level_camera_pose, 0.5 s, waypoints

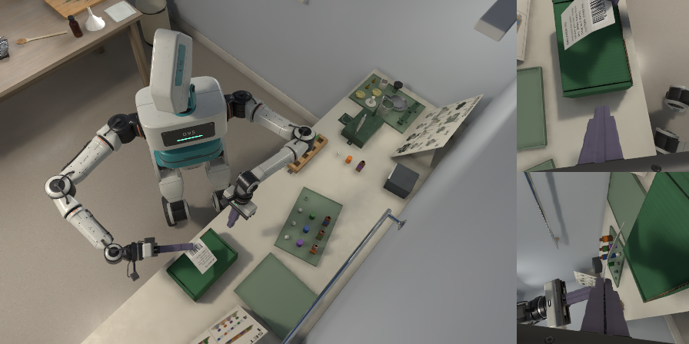R -170 1296 404, 95 23 20, -28 93 25, 0. L -21 1323 507, -22 95 -22, -73 0 68, 0. Base. Camera 1487, 6 87 49, 100 -7 0
R458824351595523520472593525000 L495831377478595478427500568000 B500500500

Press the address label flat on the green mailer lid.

R459827350595523520472593525000 L494831376
